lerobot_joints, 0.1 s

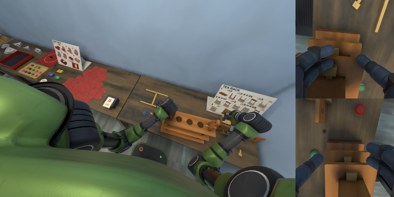R joints 31 4 121 19 -93 141, 455 -425 1040, -5 -14 -99, -98 -20 8, 66, tips 0 -42 145, 12 40 146, -12 41 146. L joints -40 1 117 -26 -87 -143, 432 -7 1002, 0 0 -100, 100 6 0, 34, tips 0 26 145, 12 -25 147, -12 -25 147. Torso joints 730. Base. Camera 97 21 1720, 48 17 -86, 33 -94 0
{"right_j1.pos": 30.8, "right_j2.pos": 4.0, "right_j3.pos": 121.1, "right_j4.pos": 19.0, "right_j5.pos": -93.4, "right_j6.pos": 141.4, "right_grip.pos": 52, "right_thumb_x.pos": 0.0, "right_thumb_y.pos": -42.0, "right_thumb_z.pos": 145.2, "right_index_x.pos": 11.5, "right_index_y.pos": 40.4, "right_index_z.pos": 146.3, "right_middle_x.pos": -11.5, "right_middle_y.pos": 41.1, "right_middle_z.pos": 146.3, "left_j1.pos": -39.6, "left_j2.pos": 0.8, "left_j3.pos": 117.3, "left_j4.pos": -26.1, "left_j5.pos": -86.9, "left_j6.pos": -143.1, "left_grip.pos": 27, "left_thumb_x.pos": 0.0, "left_thumb_y.pos": 26.3, "left_thumb_z.pos": 145.2, "left_index_x.pos": 11.5, "left_index_y.pos": -24.8, "left_index_z.pos": 146.5, "left_middle_x.pos": -11.5, "left_middle_y.pos": -25.0, "left_middle_z.pos": 147.0, "t1.pos": 730.4, "forward.pos": 0.0, "left.pos": 0.0, "turn_left.pos": 0.0}

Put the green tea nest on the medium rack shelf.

{"right_j1.pos": 30.8, "right_j2.pos": 4.1, "right_j3.pos": 121.1, "right_j4.pos": 18.9, "right_j5.pos": -93.4, "right_j6.pos": 141.4, "right_grip.pos": 52, "right_thumb_x.pos": 0.0, "right_thumb_y.pos": -41.7, "right_thumb_z.pos": 145.1, "right_index_x.pos": 11.5, "right_index_y.pos": 40.7, "right_index_z.pos": 146.3, "right_middle_x.pos": -11.5, "right_middle_y.pos": 41.7, "right_middle_z.pos": 146.5, "left_j1.pos": -40.5, "left_j2.pos": 1.5, "left_j3.pos": 116.5, "left_j4.pos": -26.5, "left_j5.pos": -87.1, "left_j6.pos": -142.4, "left_grip.pos": 27, "left_thumb_x.pos": 0.0, "left_thumb_y.pos": 25.7, "left_thumb_z.pos": 145.2, "left_index_x.pos": 11.5, "left_index_y.pos": -24.4, "left_index_z.pos": 146.5, "left_middle_x.pos": -11.5, "left_middle_y.pos": -25.1, "left_middle_z.pos": 146.9, "t1.pos": 730.4, "forward.pos": 0.1, "left.pos": 0.2, "turn_left.pos": 0.0}
